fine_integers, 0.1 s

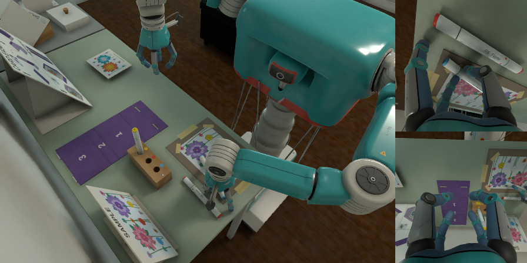R 410 -260 240, 1 0 -100, 71 71 1, 43, tips 0 -28 123, 28 0 123, 0 28 123, -28 0 123. L 475 73 20, -13 -6 -99, 94 -32 -11, 14, tips 0 14 123, 76 0 122, 0 -13 123, -76 0 121. Base. Camera 766 254 740, -43 -41 -80, -72 70 3
40964,-26016,23978,12020,28954,104,4316,0,-2821,12286,2847,0,12340,0,2835,12299,-2812,0,12311,47470,7338,1979,-25148,-18141,2192,1434,0,1436,12290,7552,0,12193,0,-1338,12314,-7638,0,12052,0,0,0

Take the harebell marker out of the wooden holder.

40960,-26010,23982,12021,28953,104,4279,0,-2821,12237,2835,0,12345,0,2781,12311,-2761,0,12272,47463,7292,2285,-25130,-18137,2135,2385,0,1997,12294,8033,0,11951,0,-1999,12319,-8159,0,11819,1,0,0
